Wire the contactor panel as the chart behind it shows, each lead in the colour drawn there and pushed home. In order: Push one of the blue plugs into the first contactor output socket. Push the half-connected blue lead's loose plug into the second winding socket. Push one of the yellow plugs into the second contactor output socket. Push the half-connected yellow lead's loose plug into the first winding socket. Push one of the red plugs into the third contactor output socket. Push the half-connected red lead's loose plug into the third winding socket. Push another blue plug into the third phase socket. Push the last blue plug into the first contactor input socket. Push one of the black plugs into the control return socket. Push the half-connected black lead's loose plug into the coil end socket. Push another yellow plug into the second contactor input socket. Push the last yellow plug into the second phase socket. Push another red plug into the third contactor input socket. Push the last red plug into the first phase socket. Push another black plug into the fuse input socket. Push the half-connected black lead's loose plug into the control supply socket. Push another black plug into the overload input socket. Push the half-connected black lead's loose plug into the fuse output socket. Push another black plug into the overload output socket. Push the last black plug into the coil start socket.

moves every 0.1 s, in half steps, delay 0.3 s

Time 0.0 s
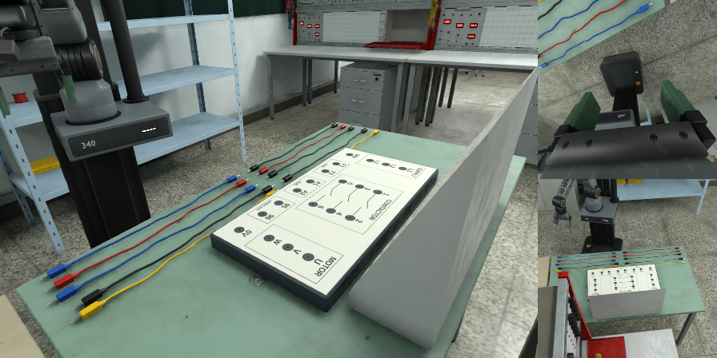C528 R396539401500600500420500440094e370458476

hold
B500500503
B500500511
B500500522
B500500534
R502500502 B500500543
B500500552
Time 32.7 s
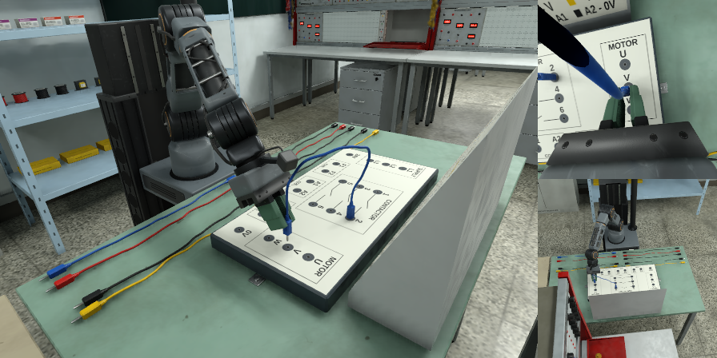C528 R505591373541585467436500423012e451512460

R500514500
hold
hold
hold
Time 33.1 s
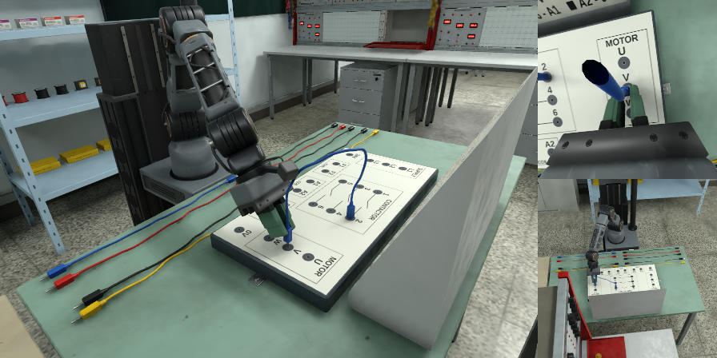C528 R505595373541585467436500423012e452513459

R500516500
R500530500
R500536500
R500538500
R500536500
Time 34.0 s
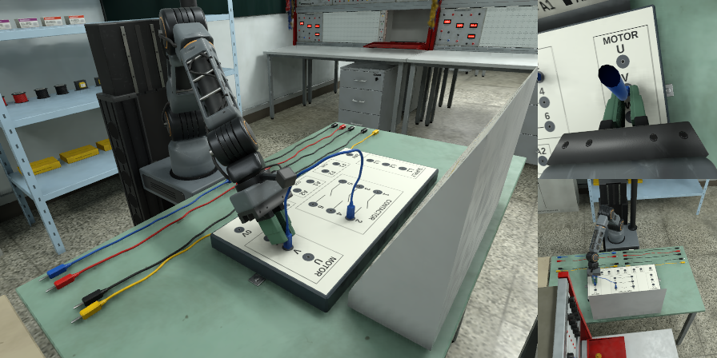C528 R505598373542583464436499423012e452514457

R500496500
hold
hold
R498496500500500500510
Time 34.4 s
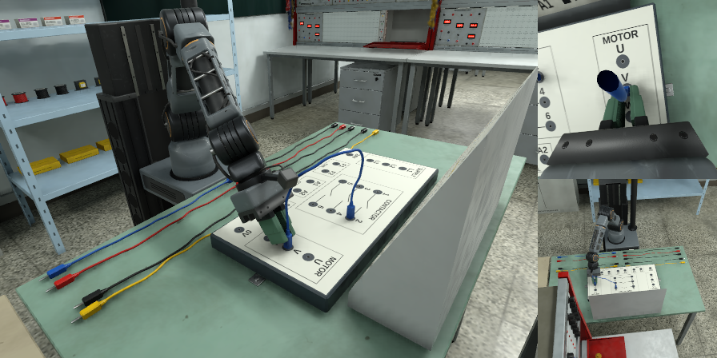C528 R505598373541585466436500423012e452514458

hold
hold
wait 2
R500500502
hold
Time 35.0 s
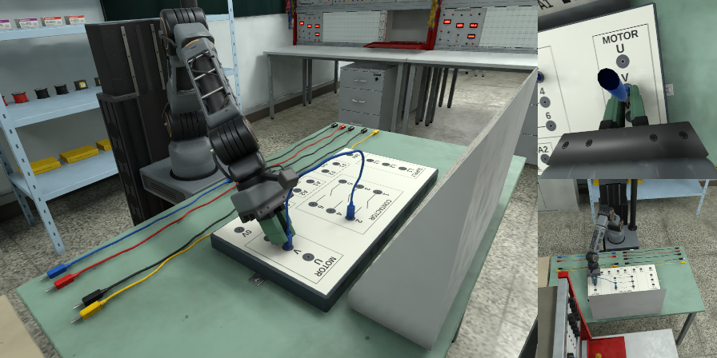C528 R505598373541585467436500423012e452514457

R496496504
R491490507
R485480514504506504500
R482472518509512507500
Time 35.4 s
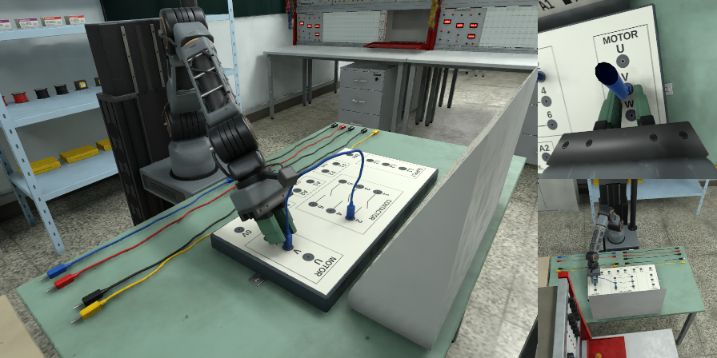C528 R504597373541585467436500423022e452514458

R480468522513518511500
R480466524518524514500
R483464526522526516500
R484462526522528514500
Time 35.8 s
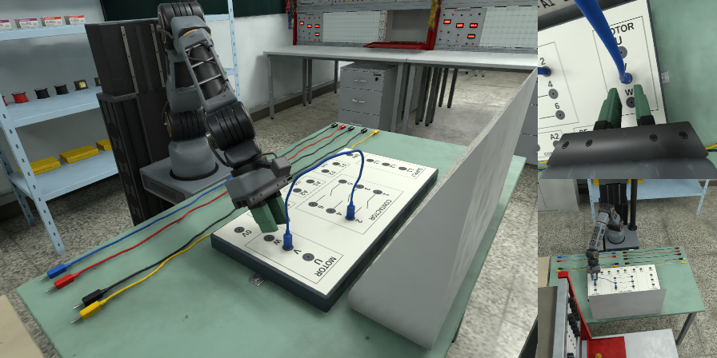C528 R501592377535588468432501427022e450511461

R486462525522528514500
R489464527523526512500
R491468527523526510500
R491470527523528510500
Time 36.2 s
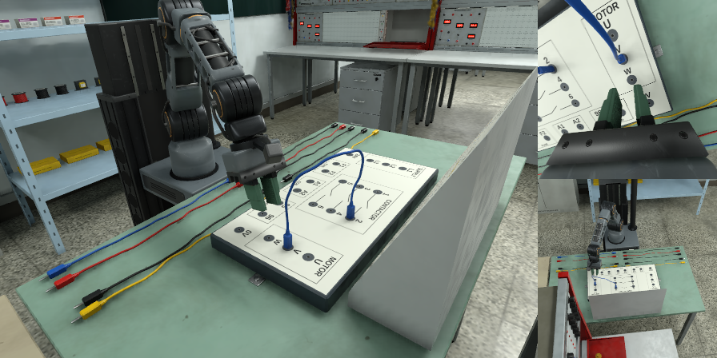C528 R497584383519595477418503443022e450509465

R493474531525528508500
R493478533525526506500
R491486535525524506500
R492494537527526505500
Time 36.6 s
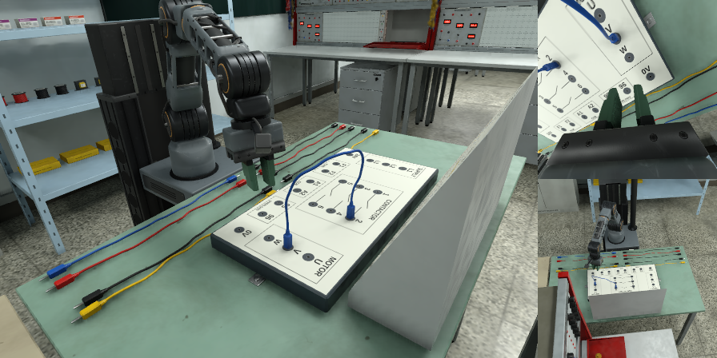C528 R495576389508599491408504462022e451509466

R492502537526526503500
R490508537524526502500
R488514539524526500500
R490518539526524497500
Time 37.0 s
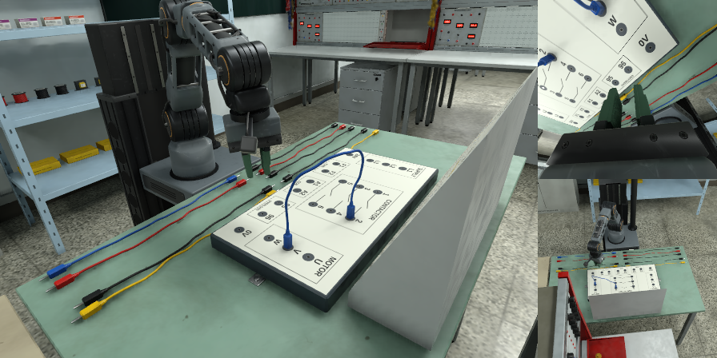C528 R493574397505599510402506482022e451509466

R490522539526524497500
R490526539526526495500
R492528539525526493500
R492530537525524493500
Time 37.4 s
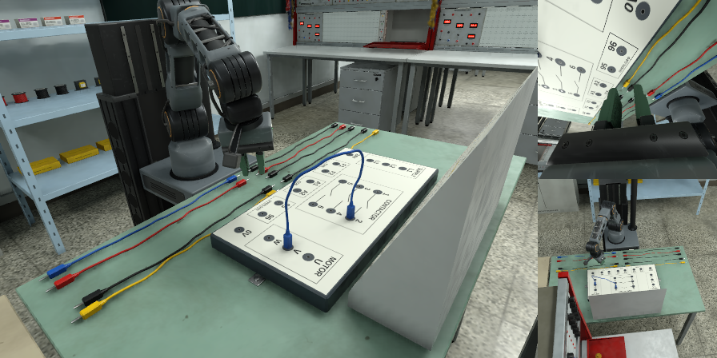C528 R491577406509596527400508503022e450509466

R493532535523524494500
R493532533523524492500
R495532529523524490500
R495532527523524488500
